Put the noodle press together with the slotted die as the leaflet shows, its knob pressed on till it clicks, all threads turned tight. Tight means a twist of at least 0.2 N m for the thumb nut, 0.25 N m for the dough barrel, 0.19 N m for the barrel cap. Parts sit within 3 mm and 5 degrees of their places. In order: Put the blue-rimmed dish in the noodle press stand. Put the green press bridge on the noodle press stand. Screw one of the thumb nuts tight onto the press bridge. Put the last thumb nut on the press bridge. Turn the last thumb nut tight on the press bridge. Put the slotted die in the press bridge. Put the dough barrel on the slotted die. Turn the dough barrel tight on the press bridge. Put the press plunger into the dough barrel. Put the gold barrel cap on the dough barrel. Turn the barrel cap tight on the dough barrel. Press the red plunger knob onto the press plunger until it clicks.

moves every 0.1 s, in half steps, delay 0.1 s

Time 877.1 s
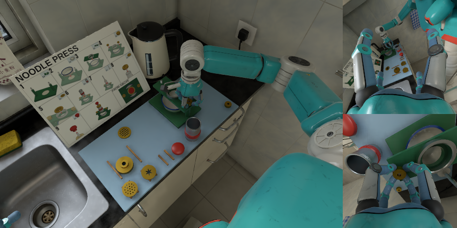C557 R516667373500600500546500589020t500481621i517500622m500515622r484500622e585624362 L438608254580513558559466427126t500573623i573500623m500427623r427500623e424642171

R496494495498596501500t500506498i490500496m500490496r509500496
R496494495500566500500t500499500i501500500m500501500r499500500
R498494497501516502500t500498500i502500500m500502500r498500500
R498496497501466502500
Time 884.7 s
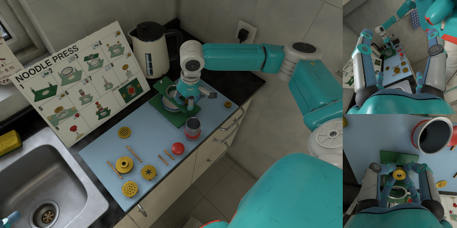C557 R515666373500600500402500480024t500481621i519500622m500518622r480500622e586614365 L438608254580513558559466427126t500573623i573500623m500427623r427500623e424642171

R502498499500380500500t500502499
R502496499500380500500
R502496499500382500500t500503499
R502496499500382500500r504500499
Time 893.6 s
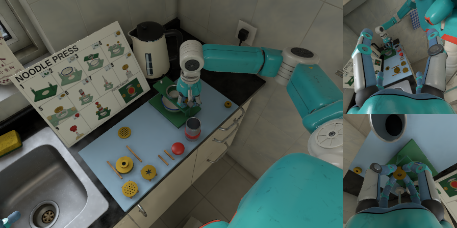C557 R515667373500600500440500580020t500482621i517500621m500516621r483500621e586618364 L438608254580513558559466427126t500573623i573500623m500427623r427500623e424642171

R500496497500582500500
R500496497500574500500
R500496497501568502500
R499496496501568502500
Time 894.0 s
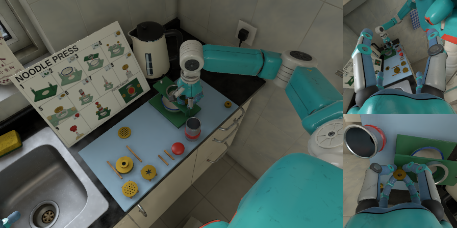C557 R515667373500600499499501600020t500482621i517500621m500516621r483500621e585620363 L438608254580513558559466427126t500573623i573500623m500427623r427500623e424642171

R499496496500570500500
R499494498500570500500
R499494498500568500500
R498494497500568500500
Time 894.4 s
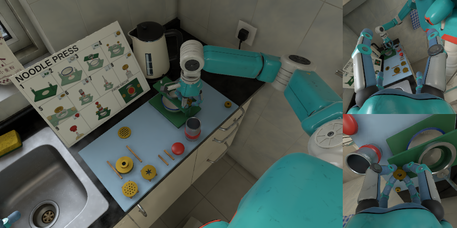C557 R515667373500600500549500587020t500482621i517500621m500516621r483500621e585623362 L438608254580513558559466427126t500573623i573500623m500427623r427500623e424642171

R499496498500570500500e498508497
R499494498501570502500
R499494498501568502500
R499494498500566500500
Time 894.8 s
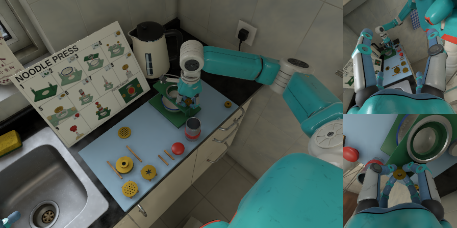C557 R516667373500600500586500551020t500482621i517500621m500516621r483500621e585625361 L438608254580513558559466427126t500573623i573500623m500427623r427500623e424642171

R499494498500544500500
hold
hold
Rt500514493i479500488m500478487r521500488
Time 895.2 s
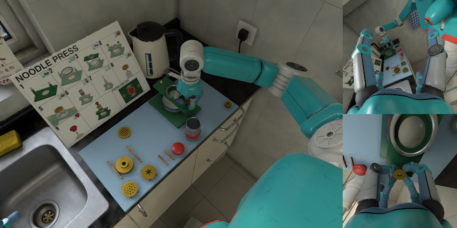C557 R516667373500600500598500521020t500482621i517500621m500516621r483500621e584627360 L438608254580513558559466427126t500573623i573500623m500427623r427500623e424642171

Rt500505497i491500496m500491496r508500496
R499494498501496502500t500499500i501500500m500501500r499500500
R499494498500476500500t500499500i501500500m500501500r499500500
R499496498500448500500
R499496498500418500500
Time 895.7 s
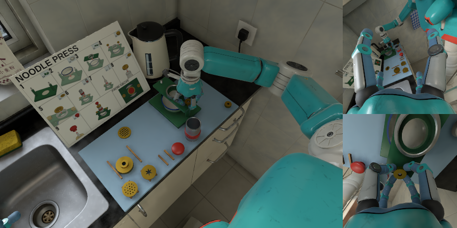C557 R515666373500600500594500534025t500481621i519500622m500519622r481500622e584626361 L438608254580513558559466427126t500573623i573500623m500427623r427500623e424642171

R500496500500394500500
R502496499498384501500
R502498499498382501500t500501499m500497498
R499496498500380500500
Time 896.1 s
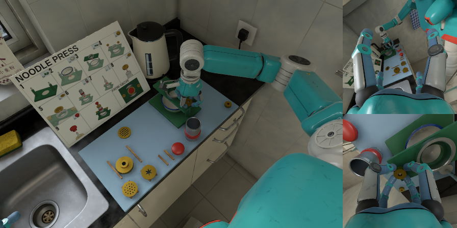C557 R515666373500600499543501590025t500481621i519500622m500520622r481500622e585622362 L438608254580513558559466427126t500573623i573500623m500427623r427500623e424642171

R500496500500380500500t500501500m500496498r502500499
R502496499500382500500
R502498499500384500500t500495502i499500501m500502501r498500501
R502498499500402500500t500495502i498500501m500503501r497500501
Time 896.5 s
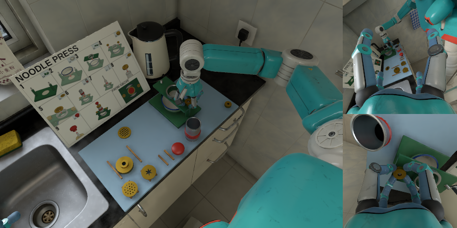C557 R515666373500600500466500594025t500481621i519500622m500519622r480500622e586618364 L438608254580513558559466427126t500573623i573500623m500427623r427500623e424642171

R500498497500426500500t500499501i499500500m500499500r501500500
R502496499500458500500t500510496i487500493m500486494r514500494
R500496500500484500500t500519491i477500485m500475486r525500486
Rt500520489i473500482m500472482r528500482
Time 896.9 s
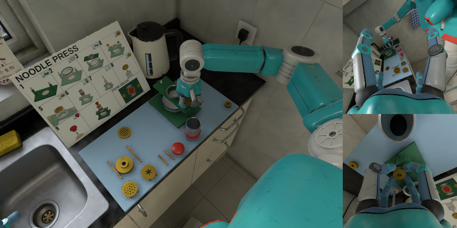C557 R515666373500600500421500561023t500482621i517500622m500518622r481500622e586616364 L438608254580513558559466427126t500573623i573500623m500427623r427500623e424642171

R502496499t500517490m500474483
R502496499500506500500i475500484m500475484
R502496499500538500500t500514492i477500486m500477486r524500486
R502494499500576500500t500510495i483500491m500483491r518500491
